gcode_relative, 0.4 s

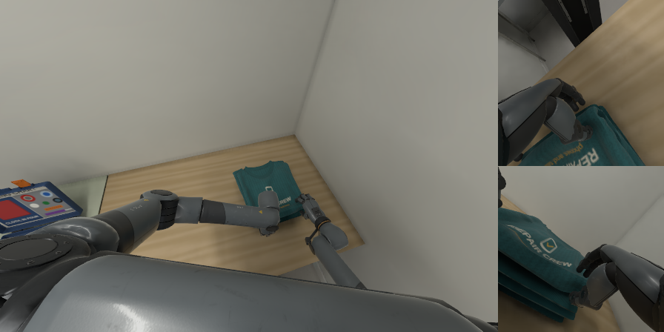R 465 -204 895, 45 19 -87, 80 35 49, 41, tips 17 18 123, 26 75 125, 6 75 124, -15 75 121. L 367 -18 886, 44 18 -88, 81 35 48, 43, tips 17 -18 123, 26 -79 125, 6 -76 124, -15 -75 121. Base. Head 7 54. Camera 123 9 1674, 58 7 -81, 12 -99 0

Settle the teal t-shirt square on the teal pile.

T1 G91 G1 X-21.2 Y-9.8 Z3.8 A-0.1 B1.3 C0.3 S40.6
T2 G91 G1 X-21.3 Y-8.5 Z4.4 A-0.1 B0.8 C0.1 S41.0
T2 M100 (index) 0.0 0.9 -1.0
T2 M100 (middle) 0.0 1.0 -0.4
